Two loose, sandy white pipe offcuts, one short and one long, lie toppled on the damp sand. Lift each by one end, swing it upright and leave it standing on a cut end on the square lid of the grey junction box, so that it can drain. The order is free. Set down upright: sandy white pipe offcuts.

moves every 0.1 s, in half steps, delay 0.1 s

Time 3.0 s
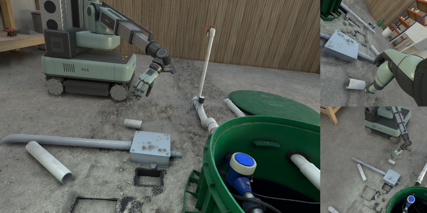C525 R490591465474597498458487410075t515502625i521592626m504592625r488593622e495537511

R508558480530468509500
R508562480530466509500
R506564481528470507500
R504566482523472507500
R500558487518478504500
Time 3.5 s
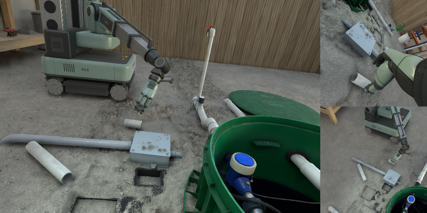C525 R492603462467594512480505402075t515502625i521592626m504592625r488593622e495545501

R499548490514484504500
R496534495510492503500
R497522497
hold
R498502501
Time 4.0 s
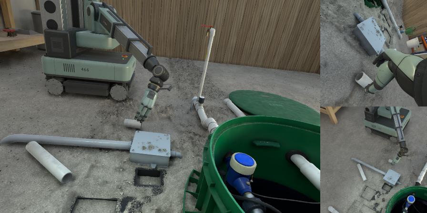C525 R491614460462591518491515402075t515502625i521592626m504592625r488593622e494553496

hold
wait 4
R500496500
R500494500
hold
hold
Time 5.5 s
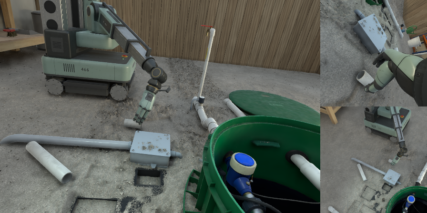C525 R489618461463591518491516402069t515504625i521590626m504588625r488589622e492556497

R479550512499500498500t500504500i500497500m500495500r500495500
R484534508t500504500i500497500m500495500r500495500
R489524506t500504500i500497500m500495500r500495500
Rt500504500i500497500m500495500r500495500
Rt500504500i500496500m500495500r500495500
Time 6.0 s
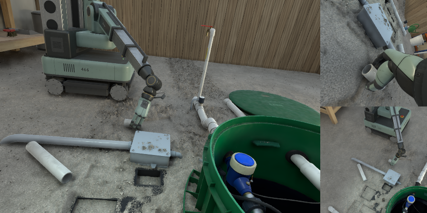C525 R484629464464591518491516402058t515510625i521586626m504580625r488581622e488565499

Rt500504500i500496500m500495500r500495500
Rt500504500i500496500m500495500r500495500
Rt500504500i500496500m500495500r500495500
Rt500504500i500495500m500495500r500495500
Rt500505500i500495500m500495500r500495500
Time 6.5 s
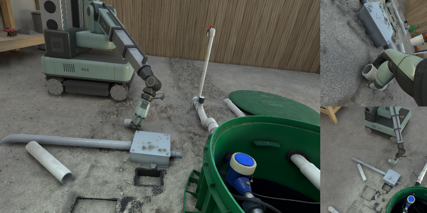C525 R484630464464591518491516402045t515516625i521580626m504573625r488573622e487566499

Rt500500499i500494500m500500499r500495500
Rt500499500i500494500r500495500
Ri500494500r500495500
Ri500493499r500501500
Ri500493500m500501501r500502500
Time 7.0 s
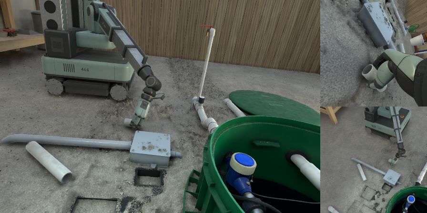C525 R484630464464591518491516402040t515515625i521571626m504571625r488566622e487566499

Rt500504500i500498500r500499500
Rt501517497i500493498m500497499r500498499
Rt502529493i500487496m500493498r500496499
Rt503535489i499481493m500491497r500495498
Rt503533490i499479493m500493498
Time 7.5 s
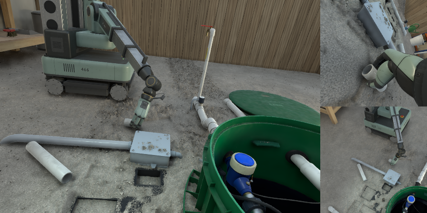C525 R484630464464591518491516402036t515518624i521569626m504570625r488566622e487566499

Rt502533490i499477493m500491498
hold
hold
hold
R499482498497500499500
R502464495494500496500
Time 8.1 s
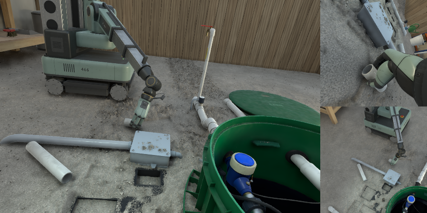C525 R484630464464591518491516402035t516519624i521569626m504569625r487565621e487566499

R505444490488500489500
R509438484479500482500
R512440479473498476500
R513446476469498472500
R512452475468496469500
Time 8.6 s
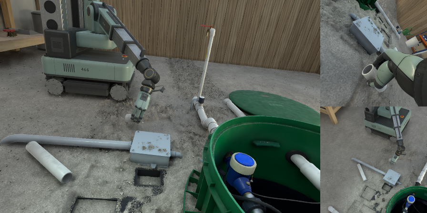C525 R486619460475597506493504400035t516519624i521569626m504569625r487565621e484558502

R512458475469496466500
R512460475471496466500
R514462472473494465500
R515462469474494462500
R516464467476492462500
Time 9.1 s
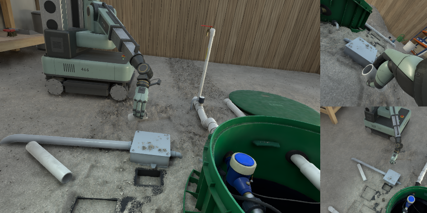C525 R490610453500599483494484402035t516519624i521569626m504569625r487565621e476554507

R517464464480492460500
R518466460482490460500t501534489i499478492m501492497r501497500
R517466458484490459500
R519468457486488458500
R520468455489486457500r500495499
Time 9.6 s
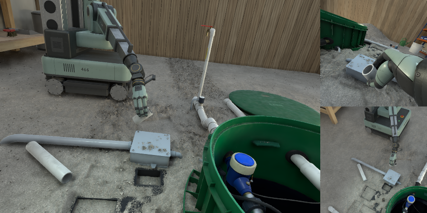C525 R496602444531591471494471404035t515519624i520569626m504569625r488565622e467554505

R522470452494484458500
R520474455495484461500
R517476456496486465500
R519478456501484466500
R520478453505480465500
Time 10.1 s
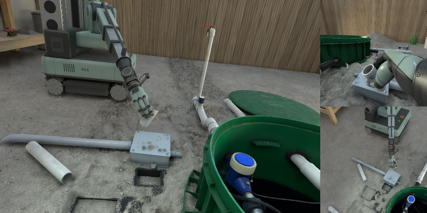C525 R501597435557577472496468405035t515519624i520569626m504569625r487565622e460557495

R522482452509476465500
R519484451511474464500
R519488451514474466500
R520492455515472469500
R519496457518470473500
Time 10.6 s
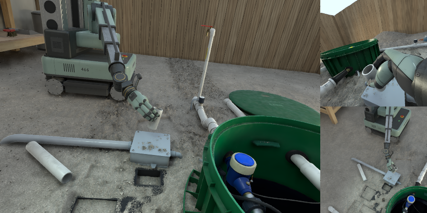C525 R507593424580559491506476403035t515519624i520568626m504569625r487565622e454561478

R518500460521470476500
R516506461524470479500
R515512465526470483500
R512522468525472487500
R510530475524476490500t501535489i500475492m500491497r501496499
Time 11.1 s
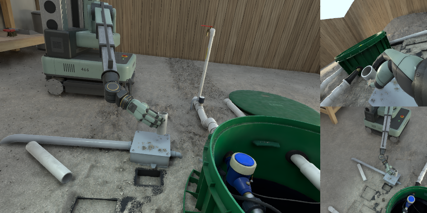C525 R511594417588544519526490404009t515536621i520556622m505564623r487562621e451567457

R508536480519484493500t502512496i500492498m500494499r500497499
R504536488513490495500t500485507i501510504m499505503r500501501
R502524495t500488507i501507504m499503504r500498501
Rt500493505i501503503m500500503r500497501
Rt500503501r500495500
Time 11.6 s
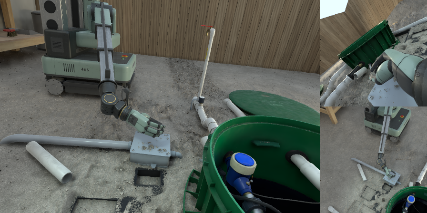C525 R513601414587537533535500406012t515534624i521560625m504563625r488559622e451575445

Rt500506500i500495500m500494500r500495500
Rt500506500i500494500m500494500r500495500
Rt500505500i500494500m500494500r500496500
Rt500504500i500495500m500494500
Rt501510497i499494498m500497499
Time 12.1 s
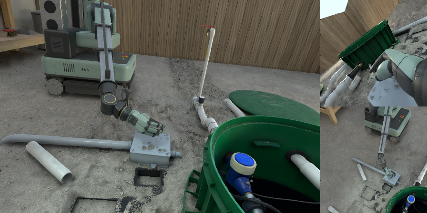C525 R513601414587537533535500406000t515541625i521553626m504554626r488552622e451575445

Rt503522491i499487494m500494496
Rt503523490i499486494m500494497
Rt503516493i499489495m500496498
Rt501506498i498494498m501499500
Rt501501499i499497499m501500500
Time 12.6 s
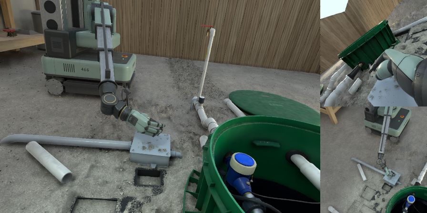C525 R513601414587537533535500406000t514546623i522552626m504551625r488551622e451575445

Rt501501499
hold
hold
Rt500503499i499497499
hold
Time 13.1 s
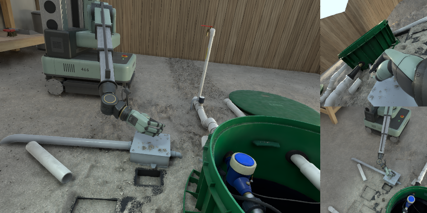C525 R513601414587537533535500406000t514543624i522552626m504552625r488551622e451575445

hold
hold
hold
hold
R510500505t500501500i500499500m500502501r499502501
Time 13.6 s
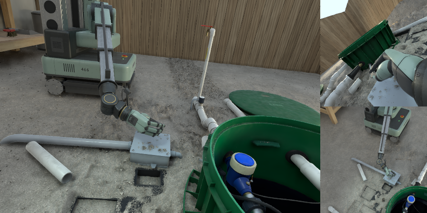C525 R513601414587537533535500406000t514543624i522552626m504552625r488551622e451575445

R522502509498502501500t500482503i502518503m499514503r499514504
R538506519494508500500t499458502i502541502m499543503r499538504
R548506524488514502500t501448498i500546498m500545500r499548499
R557506531484522503500t501462496i498531496r501536496
R560506534481528507500i498517495m501518496
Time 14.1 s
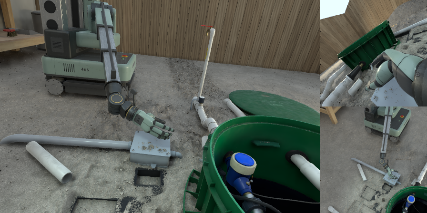C525 R520603417588539526530496405081t514498625i523595627m504594628r486594625e456576449

R560506534482530510500m500509498r501508498
R560504534484530514500t500499500i499504499
R560504532486528515500
R560504534489526517500
R560504532494526519500
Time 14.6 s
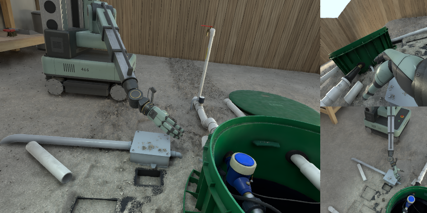C525 R533605423587549501510485402096t515488623i521607624m504606625r487607622e472576467

R562504532496524520500
R562506532498522524500
R563506529500520525500
R560506528503520527500
R559508524507518525500
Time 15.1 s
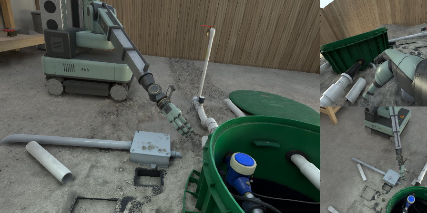C525 R546607429576563486495484401096t515488623i521606624m504606625r487607622e491572480

R558512522510518528500
R560516520515514531500
R555520517514512529500
R546522512514508523500
R534518505510504516500
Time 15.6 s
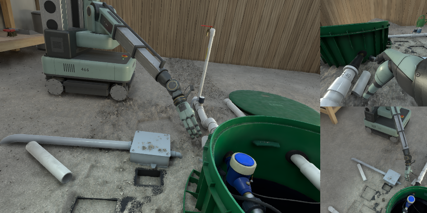C525 R558612433559579484486490401096t515488623i521606624m504606625r487607622e512566486

R523512500
R510508499
R506504498
R502500499500500500500
hold
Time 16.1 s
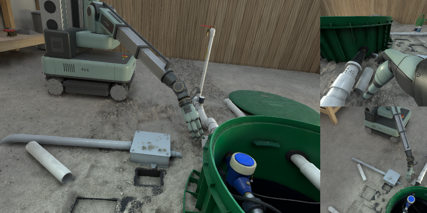C525 R562615434555582486485493401096t515488623i521606624m504606625r487607622e519567485

hold
R504506499500504500500
R510514499498506501500
R518528498499512503500
R524534496498514505500
R527540493499512503500
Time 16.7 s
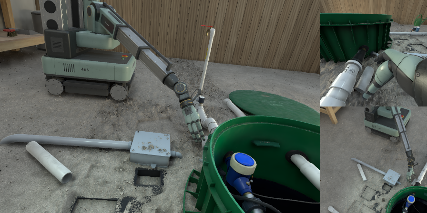C525 R564617433554583484482493402096t515488623i521606624m504606625r487607622e522569485

R526542491
R523538492
R519530493
R513518495
R509512497
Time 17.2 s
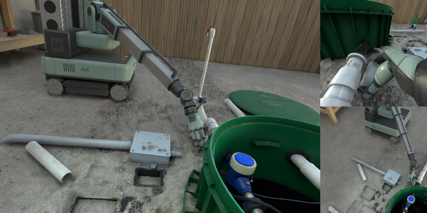C525 R569627432552583481477492403096t515488623i521606624m504606625r487607622e529578484

R506506498
R504504499500500500500
Rr499498501
hold
Rr499497501
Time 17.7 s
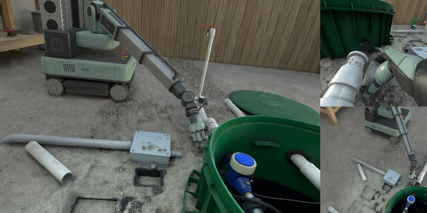C525 R570628431551584480477491403096t515488623i521606624m504606625r488608621e531579484

Rt500502501i500498501m500498500r499496500
Rt500505501i500495501m500494500r499493500
Rt500508501i500492501m500491500r499490501
Rt500501500i500499500m500490500r499487501
Rm500490500r499484502
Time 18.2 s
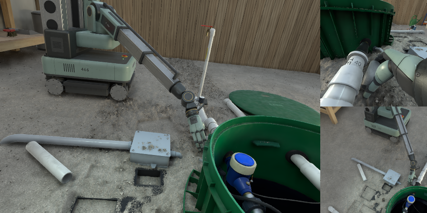C525 R570628431551584480477491403096t515488622i521601625m504599625r488606620e531579484

Rt500504502i500500501m500499500r499488502
Rt500509503i500493501
Rt499514504i500490502m500501500r499491501
Rt499511503i500492501m500499500
Rt499509502i500496501
Rt499506501i500495501m500498500
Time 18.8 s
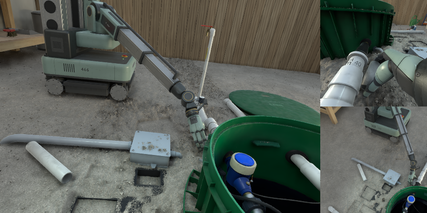C525 R570628431551584480477491403091t515492624i521600625m504596625r489601620e531579484

Rr499492501
hold
Rt499506501i500493501m500496500r498491502
hold
Rt500508501i500493501m500496500
hold
